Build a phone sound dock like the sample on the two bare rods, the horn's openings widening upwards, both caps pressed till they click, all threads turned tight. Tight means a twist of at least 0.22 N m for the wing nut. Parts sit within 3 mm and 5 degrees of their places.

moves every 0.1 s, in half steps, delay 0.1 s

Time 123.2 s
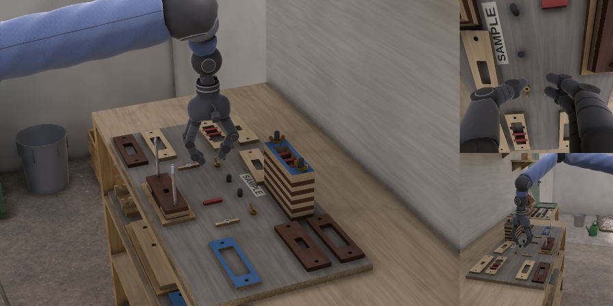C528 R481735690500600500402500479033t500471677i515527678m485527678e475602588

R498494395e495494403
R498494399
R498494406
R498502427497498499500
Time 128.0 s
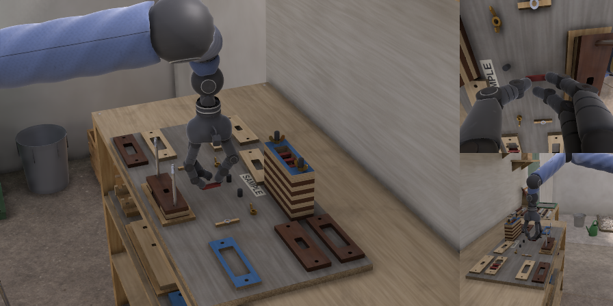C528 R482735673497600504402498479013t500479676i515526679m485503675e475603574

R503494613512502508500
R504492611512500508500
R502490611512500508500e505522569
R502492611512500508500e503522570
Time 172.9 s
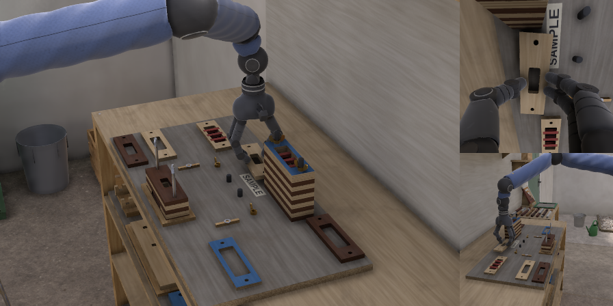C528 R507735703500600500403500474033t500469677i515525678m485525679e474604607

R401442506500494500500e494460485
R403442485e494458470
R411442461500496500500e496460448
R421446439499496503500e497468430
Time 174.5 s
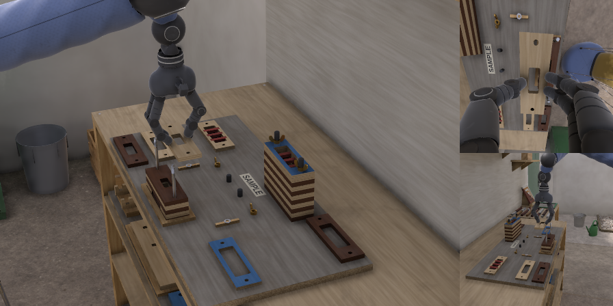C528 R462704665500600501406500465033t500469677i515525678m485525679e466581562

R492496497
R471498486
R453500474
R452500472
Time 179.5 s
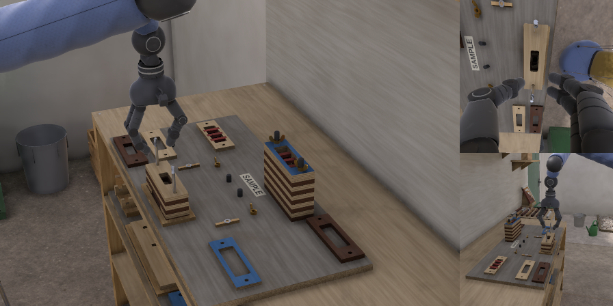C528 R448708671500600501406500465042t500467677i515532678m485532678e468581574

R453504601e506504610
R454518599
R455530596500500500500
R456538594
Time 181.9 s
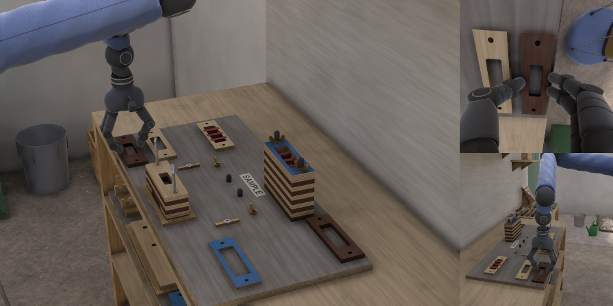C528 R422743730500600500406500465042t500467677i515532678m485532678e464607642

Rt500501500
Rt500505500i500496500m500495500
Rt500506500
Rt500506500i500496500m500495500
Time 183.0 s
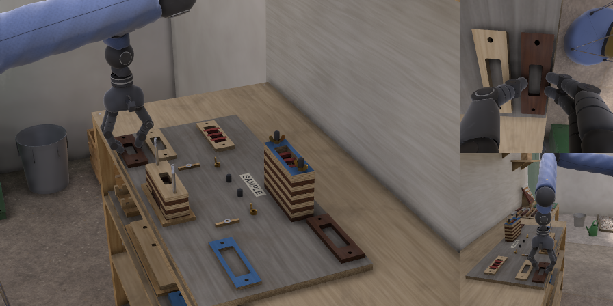C528 R422742730500600500406500465033t500471677i515527678m485527679e464607642

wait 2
R497474499
R498448494
R501430470e504446462
R501428439
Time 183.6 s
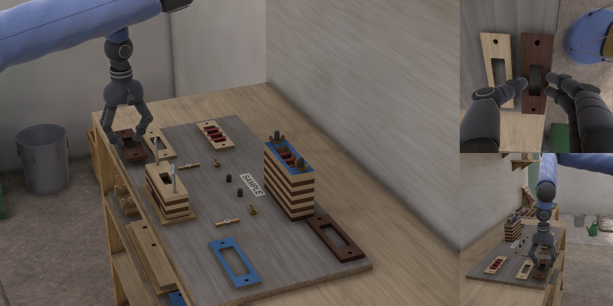C528 R422734727500600500406500465033t500472677i515528678m485527679e465601638

R503438412
R504452399
R505460394
R503462397e518472396
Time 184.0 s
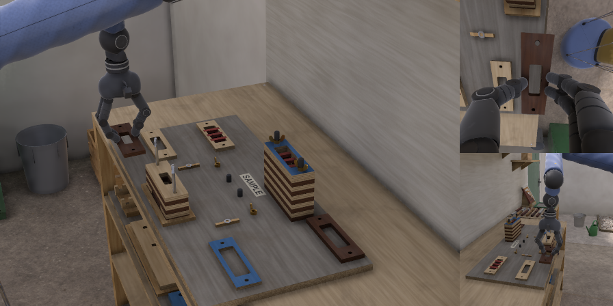C528 R424723707500600501406501465033t500472677i515528678m485527679e469592619

R503460397e513470393
R505460396e507470391
R514460397498500501500e503472384
R524460400e498474378
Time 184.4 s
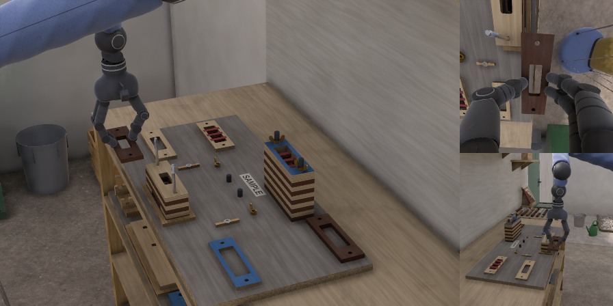C528 R426715685500600501406501465033t500472677i515528678m485528679e470586596

R536458403e494478373
R547460409e489482373
R558462420e485486383
R559466433e483490395
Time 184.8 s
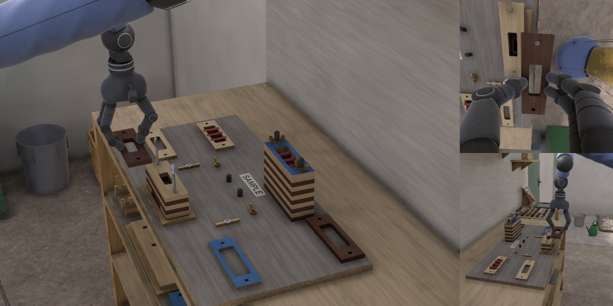C528 R436707666500600501406500465033t500472677i515528678m485528679e468581570

R549472452e485494422
R532480467e490498448
R516488485e495500472
Re499502487
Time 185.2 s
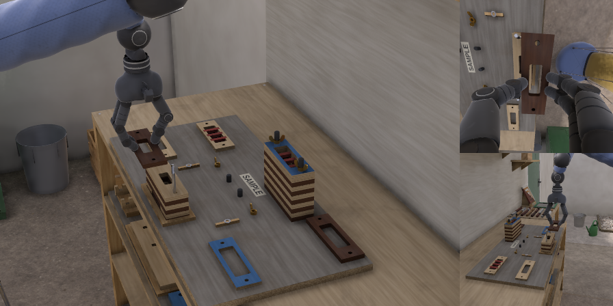C528 R444703658499600501406500465033t500472677i515528678m485528679e465580558

hold
hold
R524500505
R549500508500500500500
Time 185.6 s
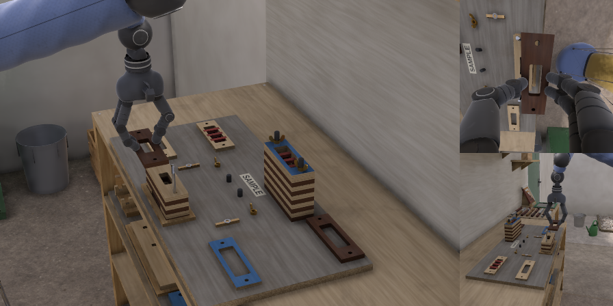C528 R446703658500600500406500465033t500472677i515528678m485528679e465580558

R549500510e501508493
R533500506e500504494
R515500505e500504496
R501502502e502506495
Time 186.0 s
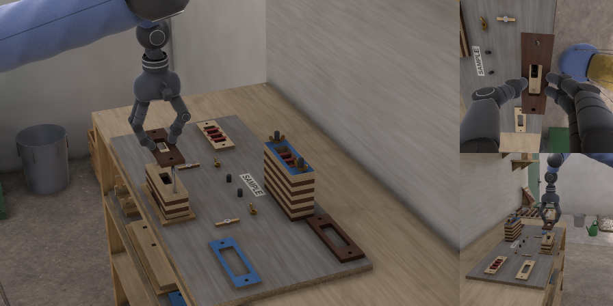C528 R454704660499600500406499465033t500472677i515528678m485528679e466581558

R496504502
R496504502
R498506501
R498506501
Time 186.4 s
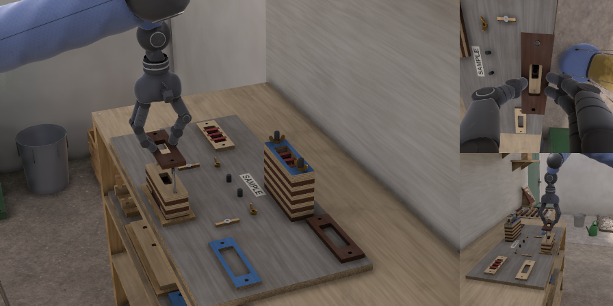C528 R454706660499600500406500465033t500472677i515528678m485528679e466582558

R496504502
hold
hold
hold
R500502500502500504500
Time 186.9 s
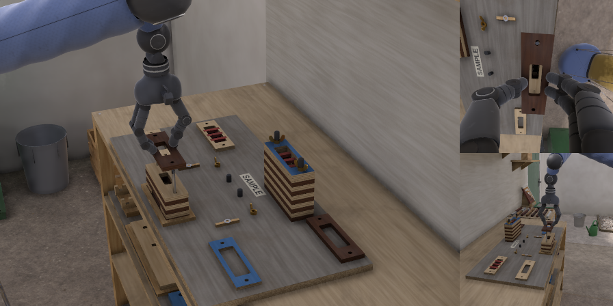C528 R454706660500600500406500465033t500472677i515528678m485528679e466582559

R502506499502500506500
R502512499503500507500
R502514499502500506500
R500518500502500504500
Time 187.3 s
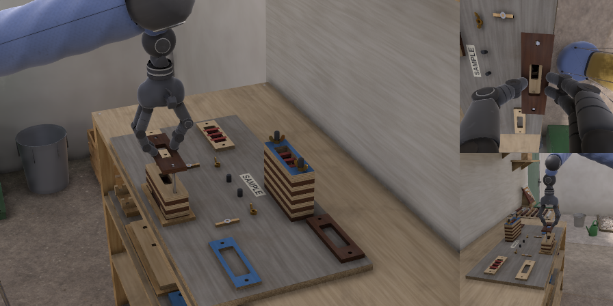C528 R454709660495600502406496465033t500472677i515528678m485528679e467586556

R498524501500500500500
R494532502498500496500
R493538503497500493500
R493544503497500493500e511518526
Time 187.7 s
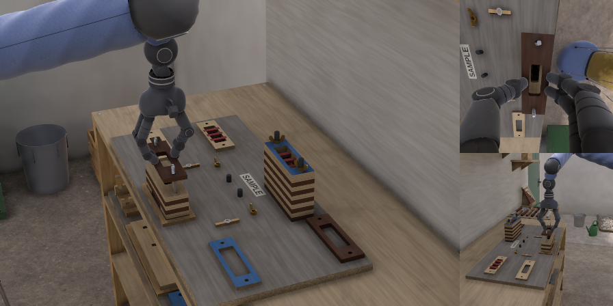C528 R454716660496600502406497465033t500472677i515528678m485528679e469590558

R494546502497500493500
R496536502
R497522499
R497510499
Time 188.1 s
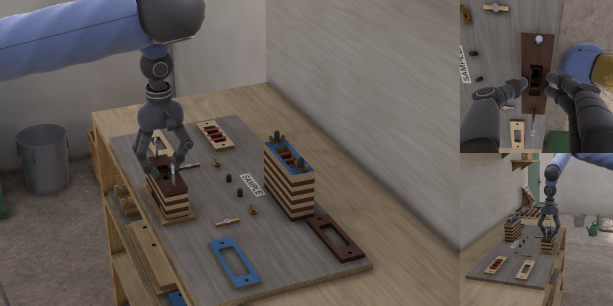C528 R454724660499600500406500465033t500472677i515528678m485528679e471593562

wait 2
Rt500526489i500480493m500479492
Rt500514495i500489497m500489496
Rt500500498i500500499m500499498
Rt500495500i500503500m500503500
Rt500495500i500504500m500504500
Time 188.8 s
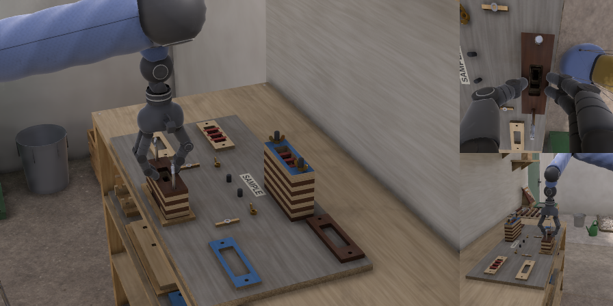C528 R454725660499600500406500465034t500471676i515528678m485528678e471594562

Rt500495500i500505500m500505500
Rt500497500i500503500m500503500
Rt500498500i500501500m500501500
Rt500500501i500499500m500499500
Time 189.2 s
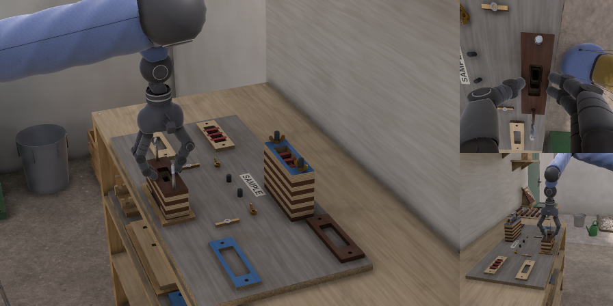C528 R454725660500600500406500465043t500466676i515532678m485532678e471594562

Rt500501500
R496484502
R496460502
R496432510
R494412528e484446509
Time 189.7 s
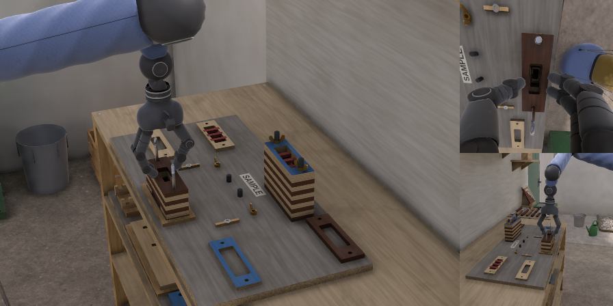C528 R454720660500600500406500465041t500467676i515531678m485531678e469590561

R488416557e488446539
R485438584e497462572
R482468604e505482597
R481490612e508496609
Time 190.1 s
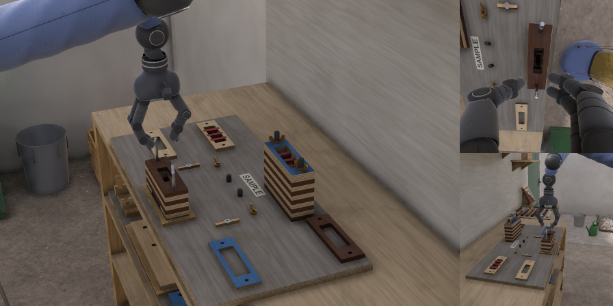C528 R452705673500600500406500465041t500467676i515531678m485531678e468580575

R480510610e508510609
R480524605e505518608
R479534603e504530606
R481540603
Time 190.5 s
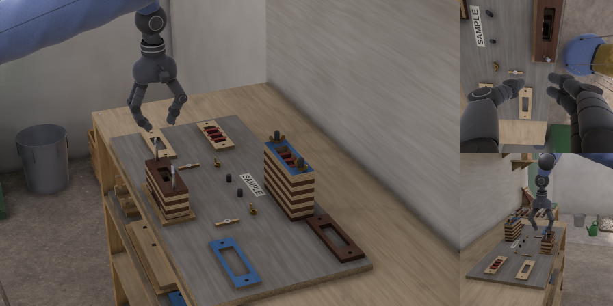C528 R448708695499600499406499465041t500467676i515531678m485531678e469583599

R481546603
R481548601
R481546601e490540601
R482546600501500497500e483538602
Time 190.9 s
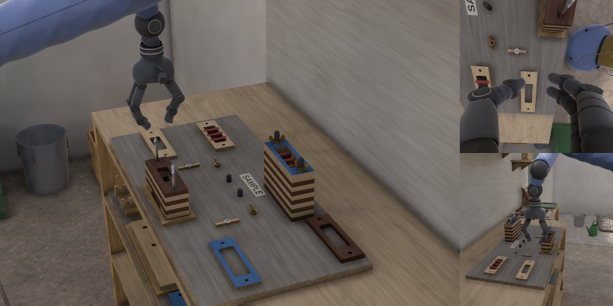C528 R445718717499600499406499465041t500467676i515531678m485531678e468591622

R482550594e483544596
R484556582e484548582
R489556558
R495550526
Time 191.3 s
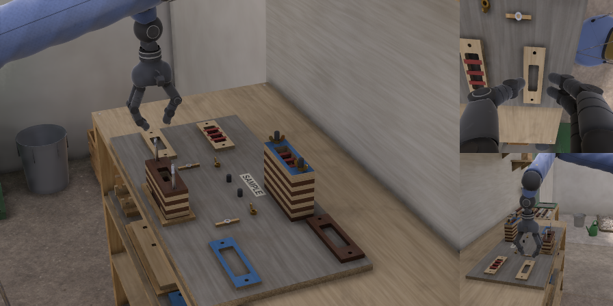C528 R442729735500600499406499465041t500467676i515531678m485531678e464599640

R498534505
hold
hold
hold
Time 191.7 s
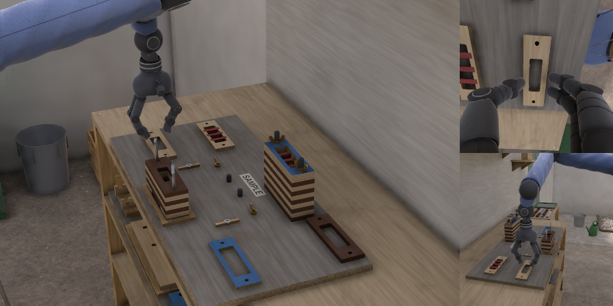C528 R441735737500600500406500465041t500467676i515531678m485531678e464603641

hold
R498518501
R498536501
R498540501
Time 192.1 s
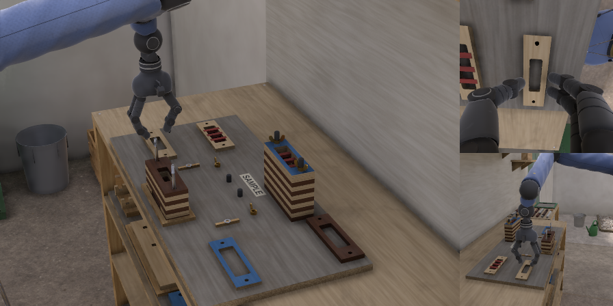C528 R441738737500600500406500465041t500467676i515531678m485531678e464606641

R498526501
R498512501
hold
hold
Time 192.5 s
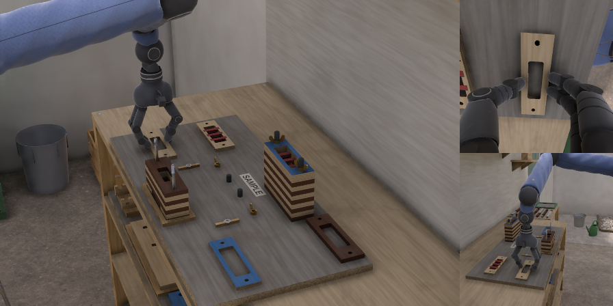C528 R441743737500600500406500465041t500467676i515531678m485531678e465608642

Rt500504500i500496500m500496500
Rm500495500
Rt500504500i500496500m500495500
Rt500504500i500495500m500495500
